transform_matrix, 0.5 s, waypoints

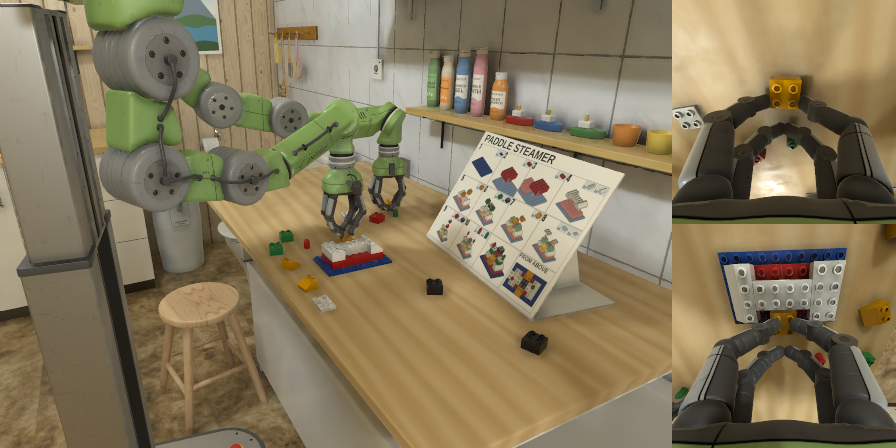R 451 43 928, 0 -1 -100, -99 -13 0, 9, tips 19 -11 147, 18 14 146, -18 7 148, -18 -7 147. L 665 286 882, 0 0 -100, 99 -15 0, 25, tips 18 21 145, 18 -20 146, -18 -4 145, -18 5 145. Base. Camera 132 -988 1360, 26 89 -36, 96 -29 -2
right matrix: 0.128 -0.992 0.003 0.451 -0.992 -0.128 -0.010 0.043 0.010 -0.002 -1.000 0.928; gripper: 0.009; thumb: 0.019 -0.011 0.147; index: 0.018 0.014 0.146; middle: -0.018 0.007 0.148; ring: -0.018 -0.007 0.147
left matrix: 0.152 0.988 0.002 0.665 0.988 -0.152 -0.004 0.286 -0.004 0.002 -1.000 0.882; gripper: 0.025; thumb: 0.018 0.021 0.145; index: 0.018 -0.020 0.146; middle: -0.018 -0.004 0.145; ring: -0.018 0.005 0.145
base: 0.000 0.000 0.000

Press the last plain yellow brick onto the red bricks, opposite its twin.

right matrix: 0.128 -0.992 0.004 0.450 -0.992 -0.128 -0.010 0.038 0.010 -0.002 -1.000 0.922; gripper: 0.000; thumb: 0.019 -0.004 0.147; index: 0.018 0.007 0.146; middle: -0.018 0.004 0.147; ring: -0.018 -0.004 0.146
left gripper: 0.010; thumb: 0.019 -0.011 0.130; index: 0.018 0.023 0.119; middle: -0.018 0.035 0.113; ring: -0.018 -0.034 0.114
